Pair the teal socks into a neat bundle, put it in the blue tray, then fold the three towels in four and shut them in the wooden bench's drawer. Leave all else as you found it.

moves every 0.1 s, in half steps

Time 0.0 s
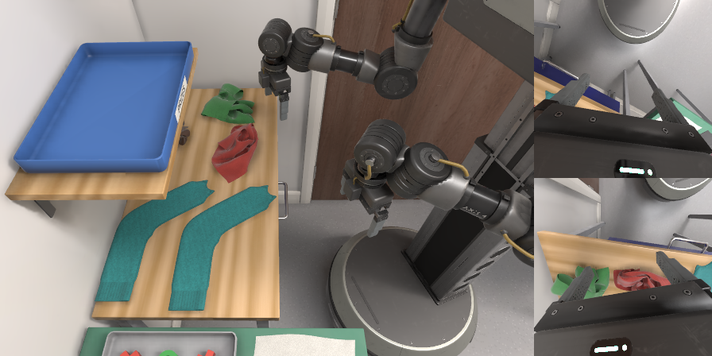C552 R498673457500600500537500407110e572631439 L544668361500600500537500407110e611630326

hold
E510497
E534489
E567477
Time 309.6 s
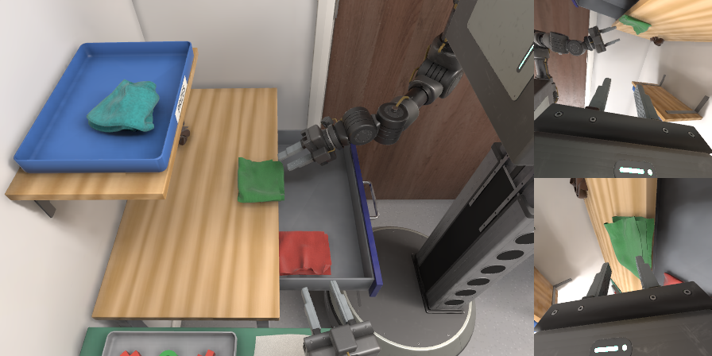C552 R503681408414550489550586507044e611648458 L517653312475509596403500475042e581596233

R521528490499504508500
R521532490499502508500
R519538490499502508500
R517540490499502508500
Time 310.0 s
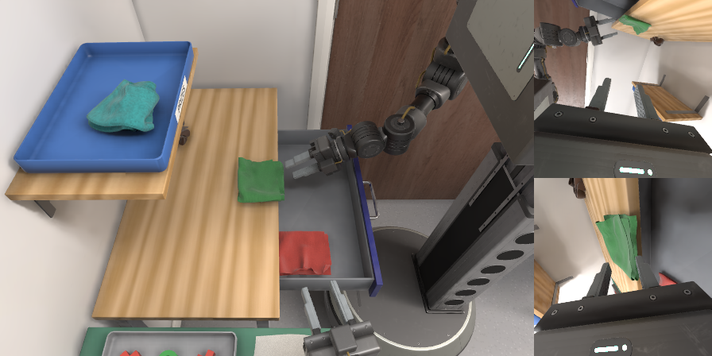C552 R508688406411544490543590505044e615648456 L517653312475509596403500475042e581596233

R515536490499502508500
R513532493499502508500
R509524493
R506516495500500504500
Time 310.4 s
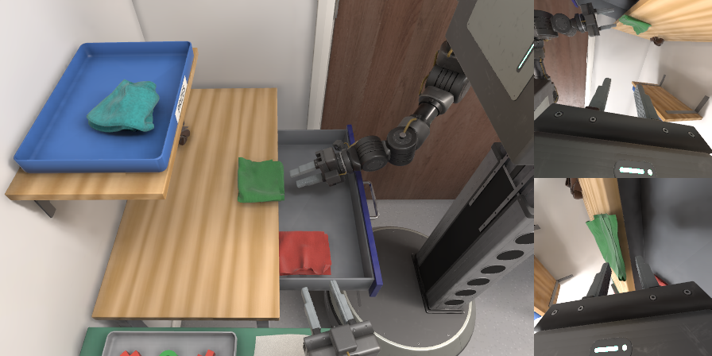C552 R510695404408539491538592504044e616648452 L517653312475509596403500475042e581596233

R502508498
hold
R500500500
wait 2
R496500500500500496500
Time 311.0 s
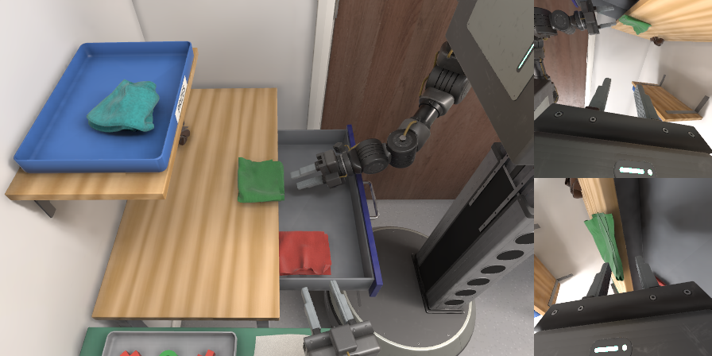C552 R511696404408538491537593504044e616648452 L517653312475509596403500475042e581596233

R488500499499500492500
R478500498501500490500
R474500499501502490503
R470500499501500488500
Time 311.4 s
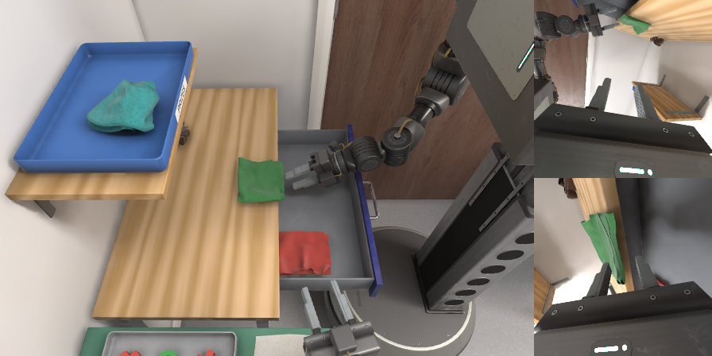C552 R507696404410544492543590504047e612649451 L517653312475509596403500475042e581596233

R466500498502500486500
R466500498502500486500
R470502497501500488500
R478502498501500490500
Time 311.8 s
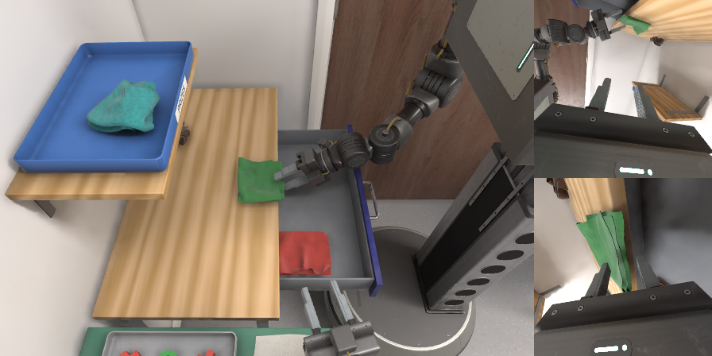C552 R500696403415552492552585505047e606649449 L517653312475509596403500475042e581596233

R486500500501500490497
R494502501
R498506500500500496500
R500508500
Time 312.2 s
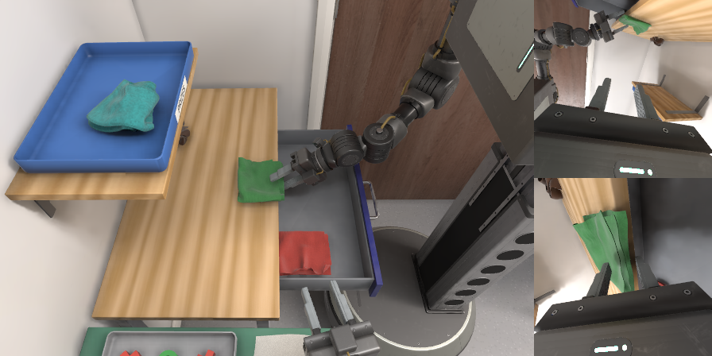C552 R498697403418556492556583506044e603649449 L517653312475509596403500475042e581596233

R502508500500500500494
R502508500500500500500
R502510500500500498497
R502508500
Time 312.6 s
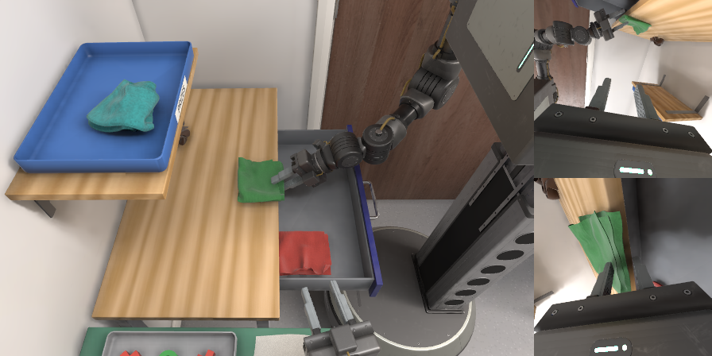C552 R498699403418557492557582505035e603649448 L517653312475509596403500475042e581596233

R502504502500500500496
R502502502
R504500502502500500495
hold
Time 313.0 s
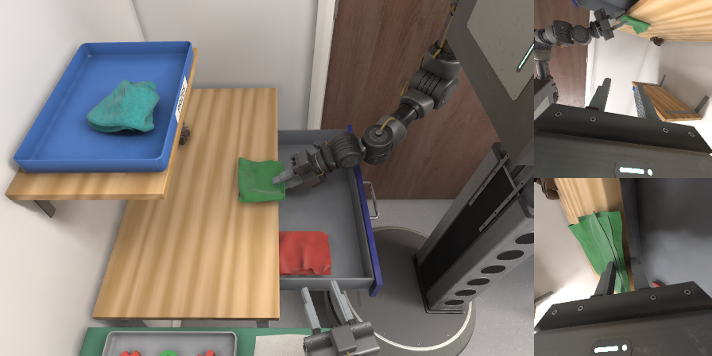C552 R498699403418557492556582505027e604649448 L517653312475509596403500475042e581596233

R504500500500500498495
R504498500
R506500499500500498495
R504498500
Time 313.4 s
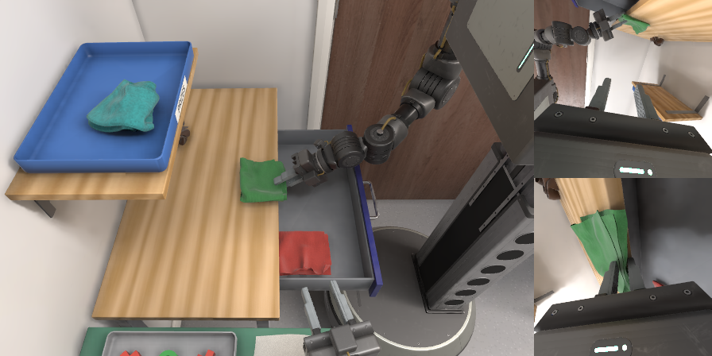C552 R499698403418557492557582505017e604649449 L517653312475509596403500475042e581596233

R506498501500500498495
R506498501
R506498501500500498495
R504496500
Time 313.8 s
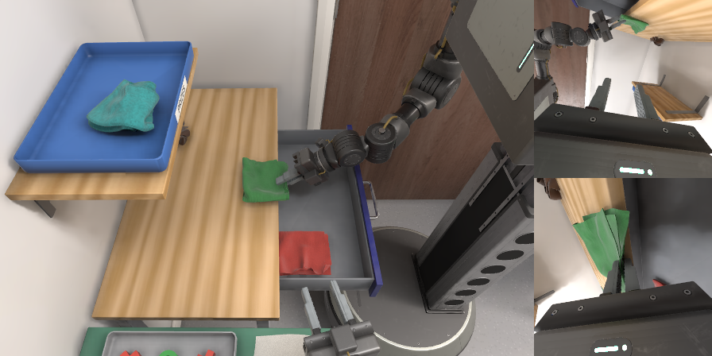C552 R500697403418557492557582505007e605649449 L517653312475509596403500475042e581596233

R508500501
R506500501
R506498501502500500495
hold
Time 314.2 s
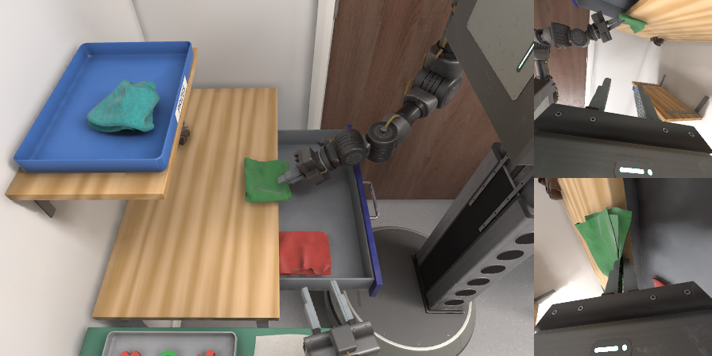C552 R501696403418557493557582506004e606649449 L517653312475509596403500475042e581596233

hold
hold
hold
R504504500500500496500
R506506499
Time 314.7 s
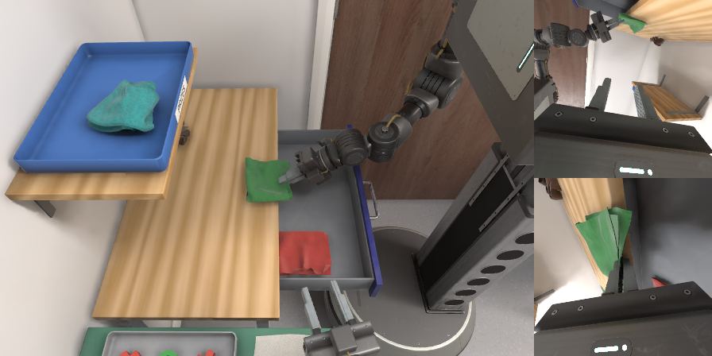C552 R501696403419558493557582506004e606649449 L517653312475509596403500475042e581596233

R510510499500500496500
R514512500499500494500
R520516500501500492500
R522518500501500492500
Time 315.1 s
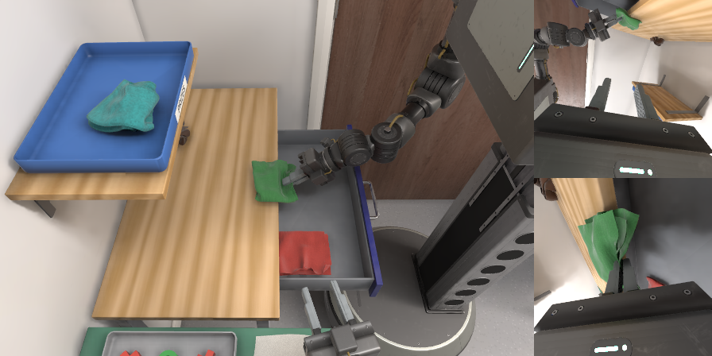C552 R504697403420559493559580506004e608649449 L517653312475509596403500475042e581596233

R520518498501500494500
R518514498499500494500
R520514498499500494500
R518514500501500494500
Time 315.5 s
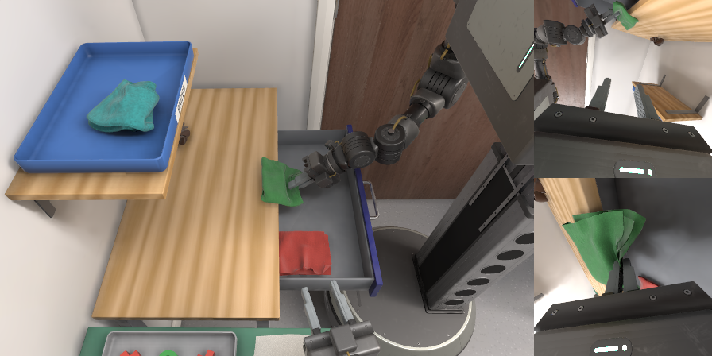C552 R508701402423563493563578506004e610649449 L517653312475509596403500475042e581596233

R516516500501500494500
R514516498501500492500
R514518498501500490500
R514522498501500490500
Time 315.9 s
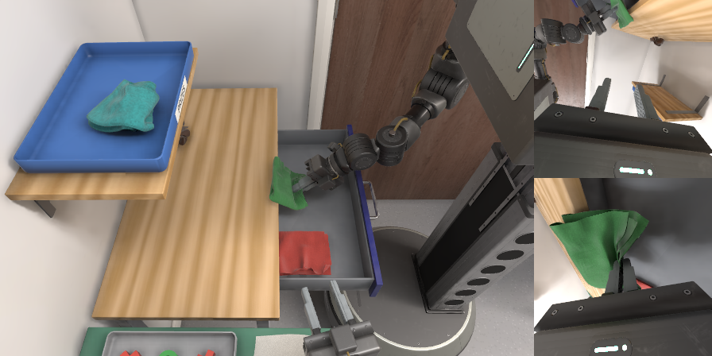C552 R511704402427568493567574507004e611649448 L517653312475509596403500475042e581596233

R514524498501500490500
R514524498501500490500
R512522499501500490500
R512522497501500490500
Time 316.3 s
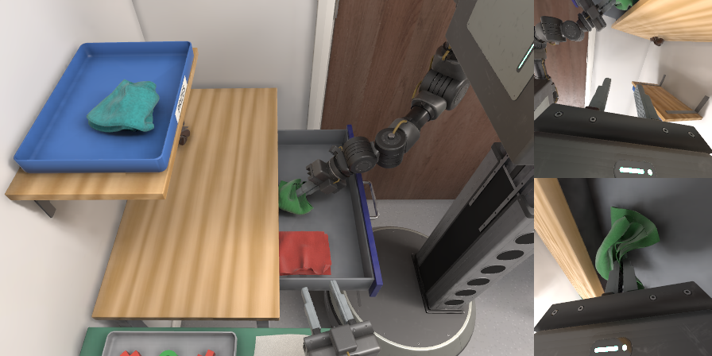C552 R514710402432573494573568507004e611649447 L517653312475509596403500475042e581596233

R512520497501500490500
R512516499501500490500
R512514499501500490500
R514514498501500488500
